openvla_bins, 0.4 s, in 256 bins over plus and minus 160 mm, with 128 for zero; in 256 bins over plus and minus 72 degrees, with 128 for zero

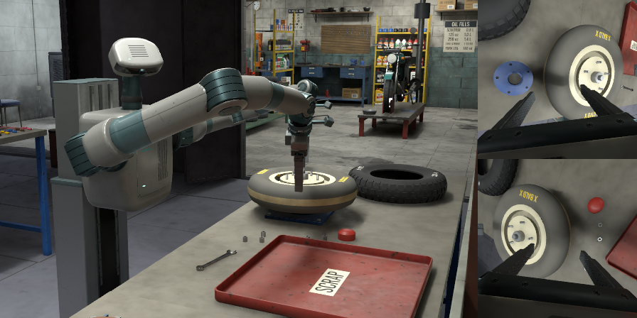R 193 52 1812, 6 82 57, -15 58 -80, 118. L 247 -13 2159, -6 98 -21, -14 -22 -97, 118. Base. Camera 1354, 0 -98 -20

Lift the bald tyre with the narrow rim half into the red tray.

127 128 128 128 128 128 235 128 128 128 128 128 128 235 128 128 128
